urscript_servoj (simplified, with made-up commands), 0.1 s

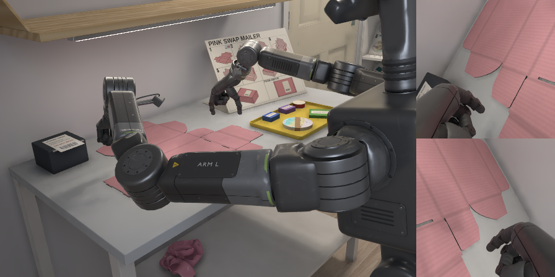R joints 94 30 -67 60 67 -71 -1, 713 -228 74, -1 -16 -99, 90 43 -8, 55, tips 15 -1 124, 15 95 125, 6 44 74, -10 40 67, -22 39 60. L joints 89 28 -59 64 59 -76 2, 705 213 73, -2 16 -99, -91 40 9, 55, tips 15 1 125, 15 -94 125, 6 -44 74, -9 -40 66, -21 -39 60. Torso joints 170. Base. Camera -206 748 549, 66 -64 -39, -71 -71 -5
right: servoj([1.6359, 0.5282, -1.1747, 1.0537, 1.1740, -1.2449, -0.0204])
right: rq_move(110)
right: set_thumb([0.015, -0.001, 0.124])
right: set_index([0.015, 0.095, 0.125])
right: set_middle([0.006, 0.044, 0.074])
right: set_ring([-0.010, 0.040, 0.067])
right: set_little([-0.022, 0.039, 0.060])
left: servoj([1.5548, 0.4929, -1.0220, 1.1148, 1.0294, -1.3337, 0.0361])
left: rq_move(109)
left: set_thumb([0.015, 0.001, 0.125])
left: set_index([0.015, -0.094, 0.125])
left: set_middle([0.006, -0.044, 0.074])
left: set_ring([-0.009, -0.040, 0.066])
left: set_little([-0.021, -0.039, 0.060])
set_torso([0.170])
set_base([0.000, 0.000, 0.0000])

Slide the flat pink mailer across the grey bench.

right: servoj([1.6343, 0.5277, -1.1742, 1.0504, 1.1739, -1.2428, -0.0232])
right: set_index([0.015, 0.094, 0.125])
right: set_ring([-0.010, 0.040, 0.066])
right: set_little([-0.021, 0.039, 0.060])
left: servoj([1.5520, 0.4941, -1.0222, 1.1169, 1.0283, -1.3317, 0.0372])
left: rq_move(108)
left: set_thumb([0.015, 0.001, 0.124])
left: set_index([0.015, -0.095, 0.125])
